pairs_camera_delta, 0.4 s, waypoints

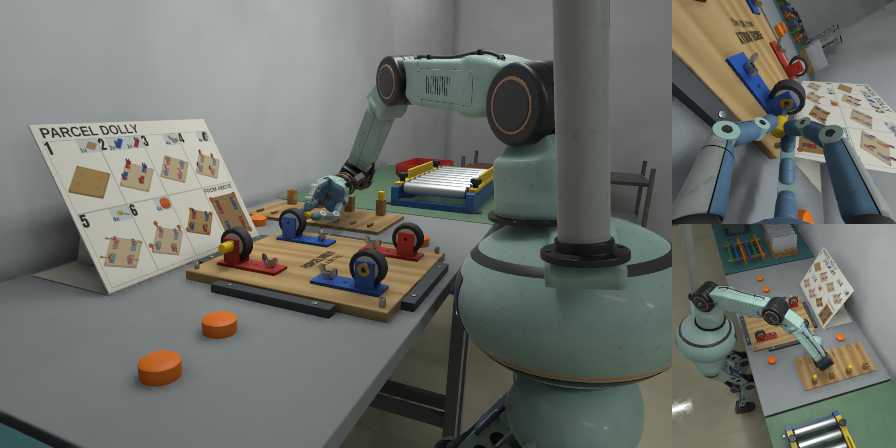R -62 -29 1150, -48 43 -77, -80 -57 18, 7, tips 0 -16 145, 5 5 143, -6 9 145. Base. Camera 1114, 2 -97 -24

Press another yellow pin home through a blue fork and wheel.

position x=-5 y=+2 z=-9 rotation rx=+0.0 ry=-0.1 rz=-0.1 grip=+15 thumb thumb_x=+1 thumb_y=+34 thumb_z=-24 index index_x=-15 index_y=-15 index_z=-13 middle middle_x=+16 middle_y=-33 middle_z=-23 | base forward=+0 left=+0 turn_left=+0.0
